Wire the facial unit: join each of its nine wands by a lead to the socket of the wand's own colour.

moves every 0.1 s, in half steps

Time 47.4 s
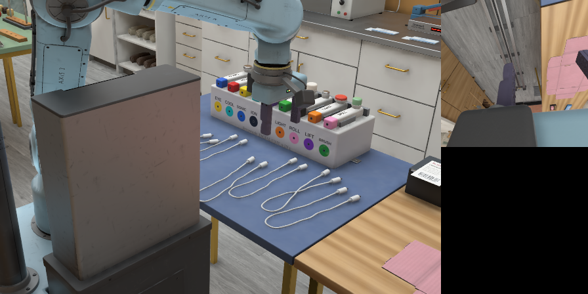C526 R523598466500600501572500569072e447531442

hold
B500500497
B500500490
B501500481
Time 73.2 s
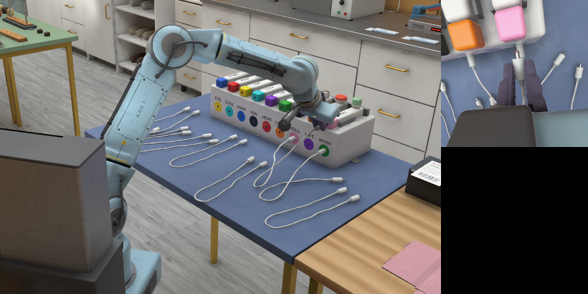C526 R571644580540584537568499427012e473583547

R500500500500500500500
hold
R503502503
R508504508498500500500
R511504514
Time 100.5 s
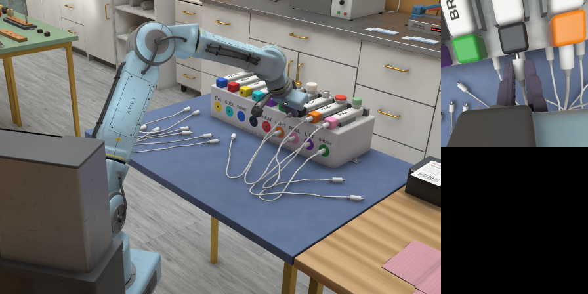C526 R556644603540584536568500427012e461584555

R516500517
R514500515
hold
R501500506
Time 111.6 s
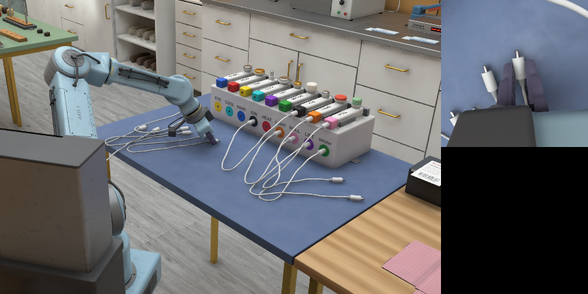C526 R500675619552584514525500403012e404607576

hold
R500494500
R504472501
R511448504500498500500
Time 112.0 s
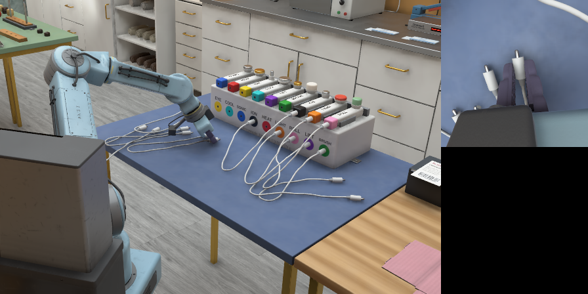C526 R500672619552584514525500403012e404606576

R525438513500486500500
R541440520500472500500
R557442526500464500500
R564440529500462500500
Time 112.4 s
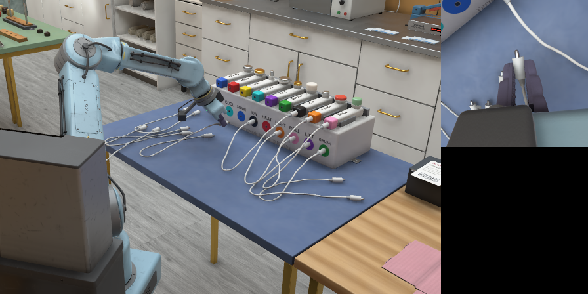C526 R509659623549584522542500409012e415596571

R564440529502464500500e584462482
R561440528502464500500e582470482
R553450525500468500500
R541462518500476500500
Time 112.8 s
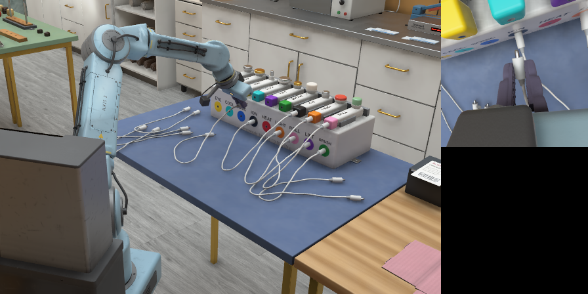C526 R522647629542584534564499423012e433589568

R521480510502488500500
R507492503
R498500502
R498502500500500500500
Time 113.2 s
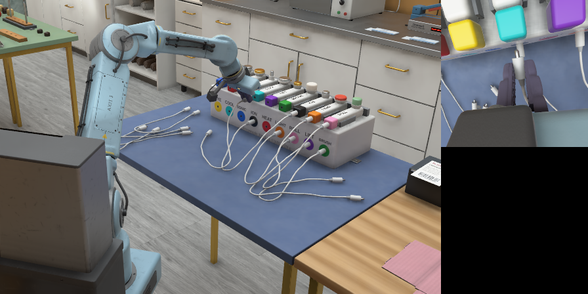C526 R525644630540584537568500427012e437588567

hold
R500500500
hold
R503500503
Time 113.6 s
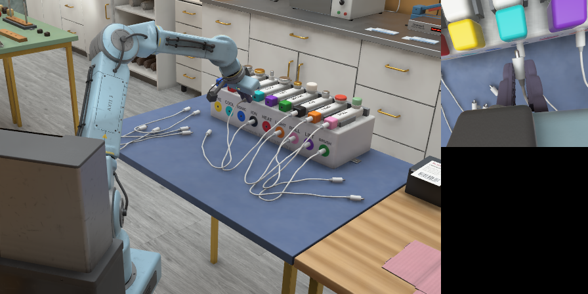C526 R525644630540584537568500427012e437588567

R508502507
R513502512
R516502515
R516500515
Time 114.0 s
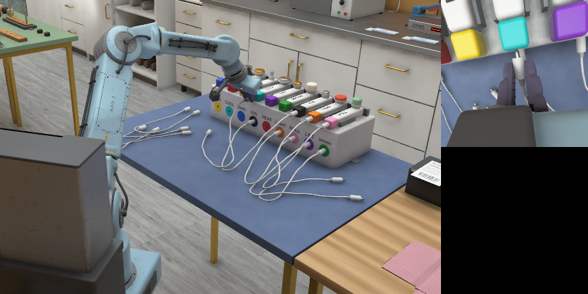C526 R527645633540584537568500427012e439590569

R516500515
R516502515
R513500512
R508500508
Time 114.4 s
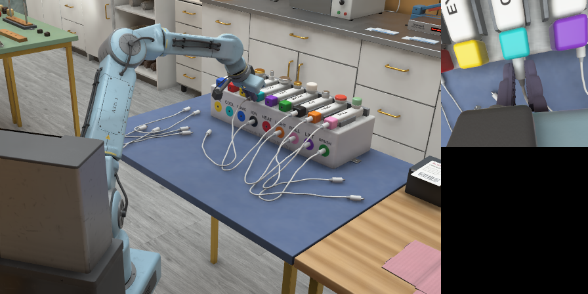C526 R528644634539585536568500427012e441592570

R503500503
R498500500
hold
hold
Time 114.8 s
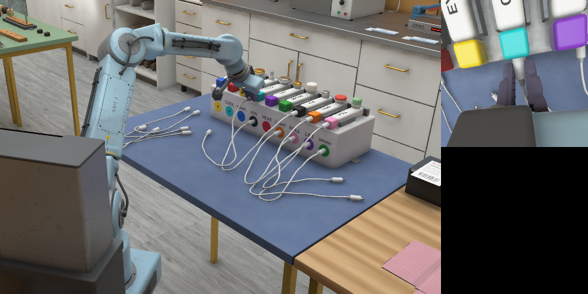C526 R528644634540584537568500427012e441591570

R500500500500500500510
R500500500500500500507
hold
hold
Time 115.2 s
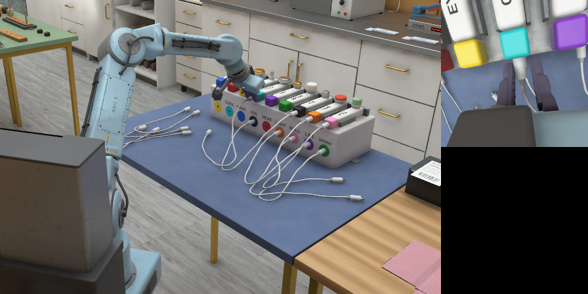C526 R528644634540584537568500427019e441591570

R498498498
R487484495
R469468488500498500500
R441476484500488500500
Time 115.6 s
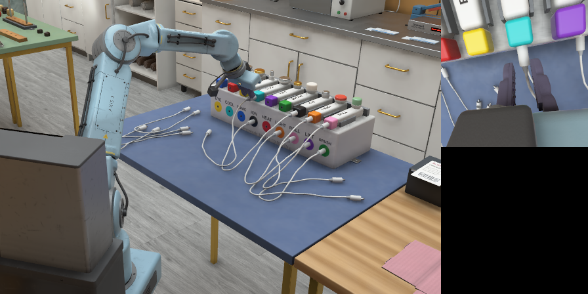C526 R523640632539584538569500428019e438589567

R419498485500476500500
R413526486500470500500e463462453
R419546487500468500500
R420560489500466500500
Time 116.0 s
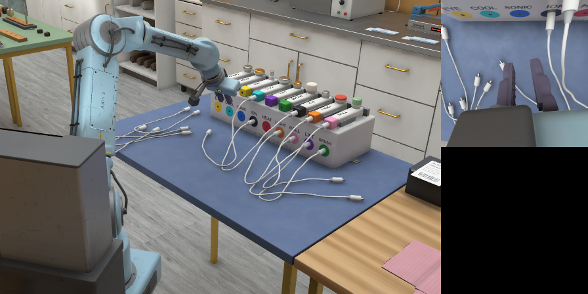C526 R505647630530584545584500445019e431580557

R424564488500468500500
R430560489498472500500
R443548490498476500500
R466528495500486500500
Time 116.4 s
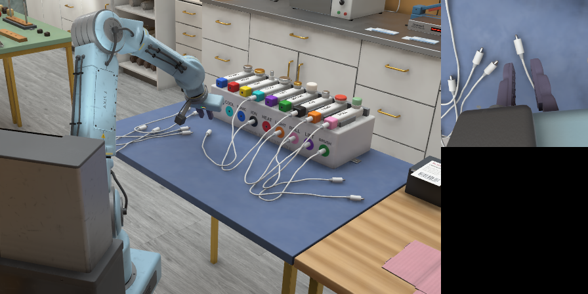C526 R491659628521584550593499463019e432576551

hold
hold
hold
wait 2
R511520520500494500500
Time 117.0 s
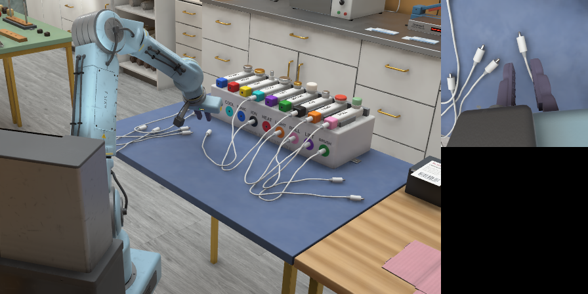C526 R491659628520584550593499463019e432576550

R519540541500488500500
R518554537
R508554519500496500500e522526534
R502548508e515518523
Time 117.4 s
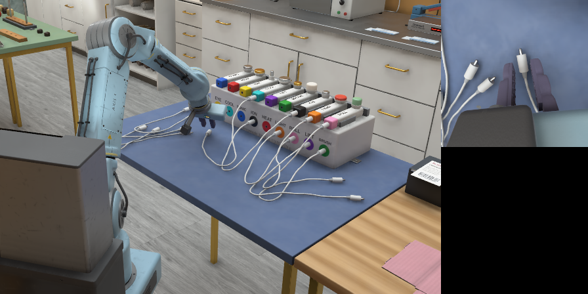C526 R494670634517584551595499469019e438582559

R500538502e513512513
R500520498
hold
hold
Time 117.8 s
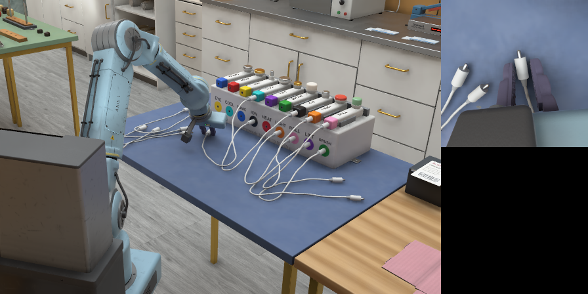C526 R494675634517585551595499469019e440583560

hold
hold
R500500500500500500481
hold
hold
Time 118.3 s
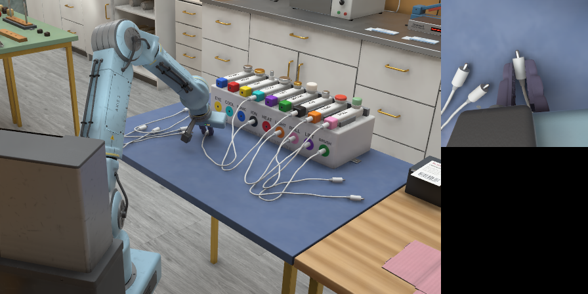C526 R494675634517584551595499469013e440583560

hold
hold
hold
R501486504
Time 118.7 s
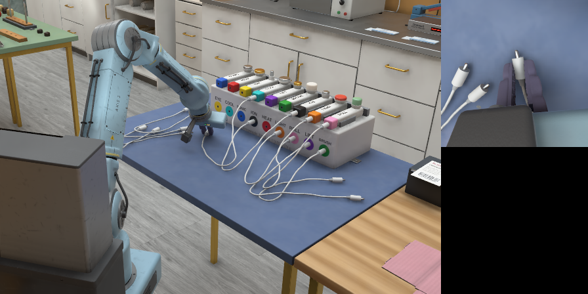C526 R494675634517585550595499469012e440583560

R506460509
R512452516500508500500
R517470523500524500500
R521488530500534500500
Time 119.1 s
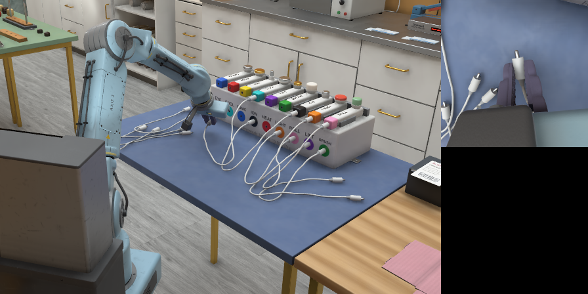C526 R497667639523584548591499458012e435584562

R527492537500538500500
R529492541500538500500
R530494543500538500500
R527494537500534500500
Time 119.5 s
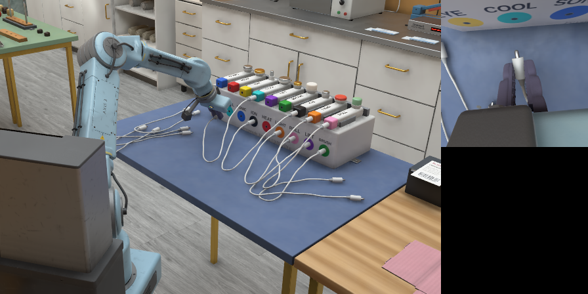C526 R503665647535584540576500435012e428595573

R521496530500528500500
R514496519502518500500
hold
hold
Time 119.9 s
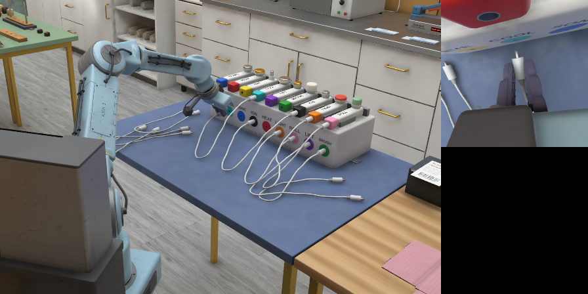C526 R506664651539584537568500427012e426603579

R500500500500500500500
hold
hold
hold
R505500505
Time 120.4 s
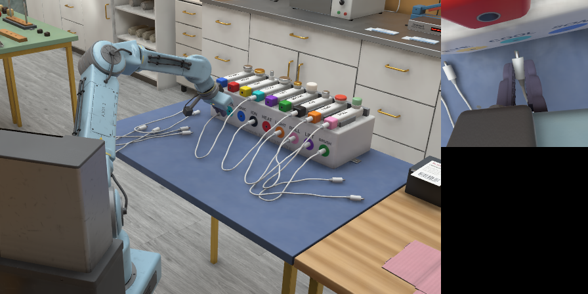C526 R506664651539584537568500427012e426603579

R510500510502500498500
R515502513e507516513
R515502513
R518500515
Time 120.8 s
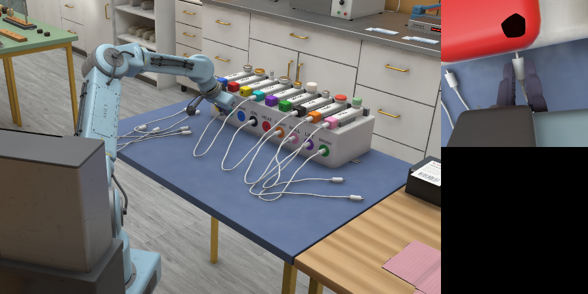C526 R509664653540584537568500427012e427605581

R518500518
R513500513
R508500510
R503500505
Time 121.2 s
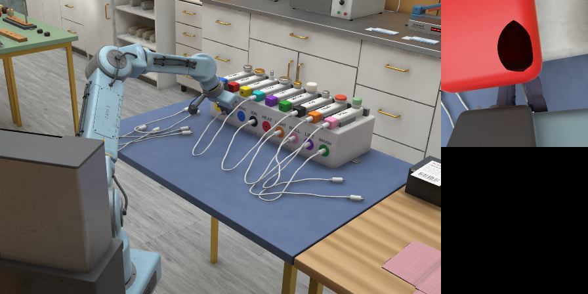C526 R510664654540584536568500427012e429607582

R498500500
hold
R498500500
hold
hold
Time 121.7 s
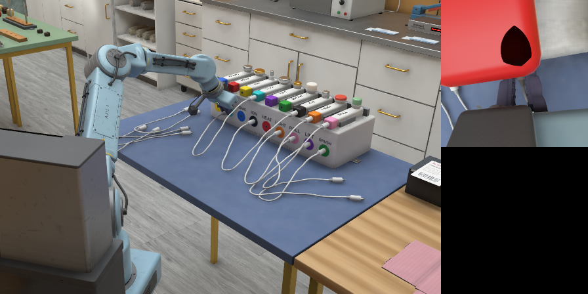C526 R510664654540583537568500427012e429606582

R498500500500500500510
R498500500500500500507
hold
hold
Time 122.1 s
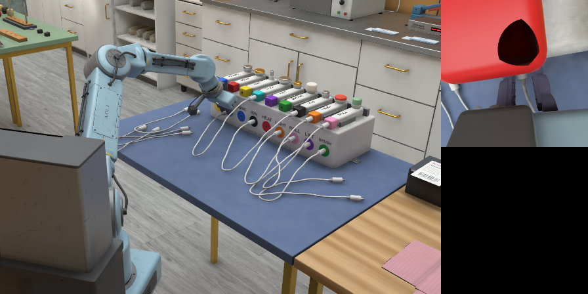C526 R509664654540583537568500427019e429606582

R493490495
R479472488
R465466481500506500500
R454478475500516500500
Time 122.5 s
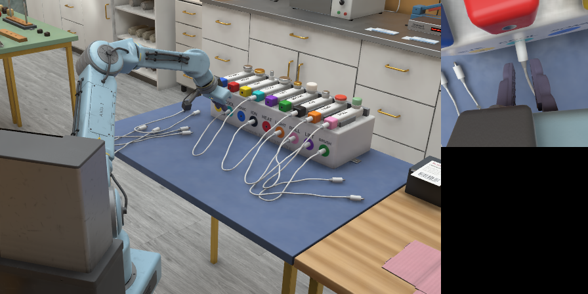C526 R504659651542583536566500425019e424603579

R443492472498524500500
R431500464498530500500
R426502461500534502500e405522488
R424502459500534500500
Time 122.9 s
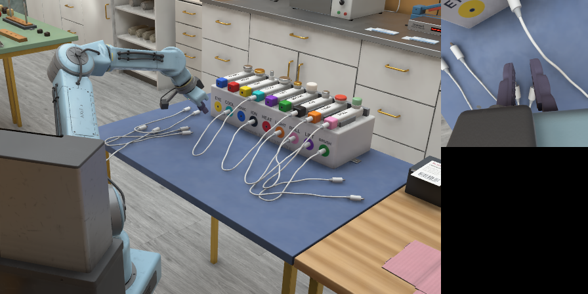C526 R489659644548584526547501412019e406605576

R424502459498534500500
R424502459498534500500
R433502464498532500500
R442502470500528500500
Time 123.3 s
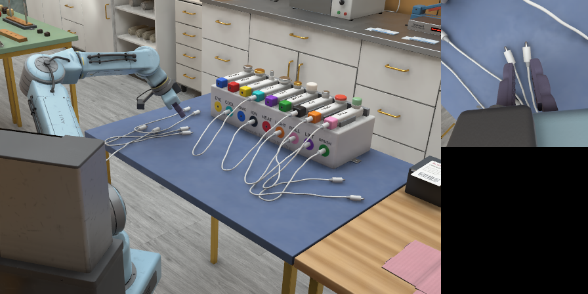C526 R473659635552584514525501403019e389610572

R460502478500518500500
R481502490498508500500
hold
hold
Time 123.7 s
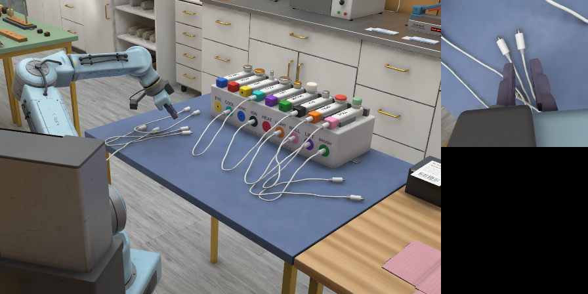C526 R469659633553584511519500402019e384613570

hold
R528518504
R549536508500498500500
R545552509
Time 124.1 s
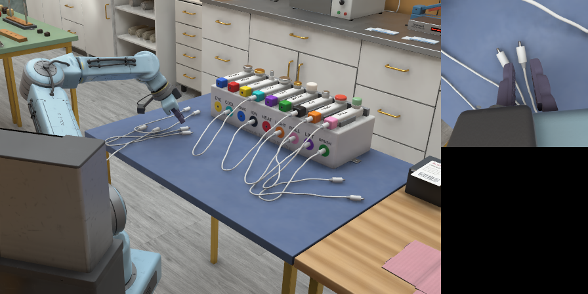C526 R476664634553584511520500402019e387614573

R524556505e511528524
R511552502e500526516
R504538499e498520511
R500520500e499510504
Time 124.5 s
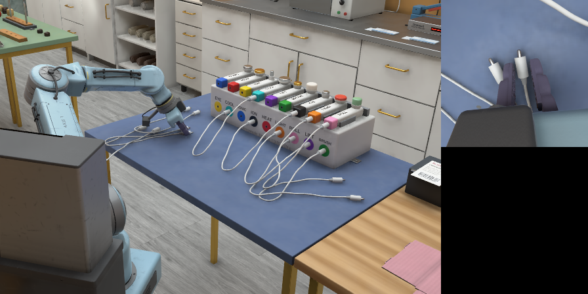C526 R478674635553584511520500402019e389619577

Re498504500
R500500500
hold
R500500500500500500481
hold
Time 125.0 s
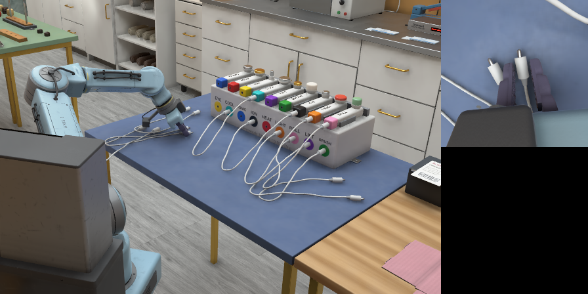C526 R478674635553584511520500402017e389619577

hold
hold
hold
hold
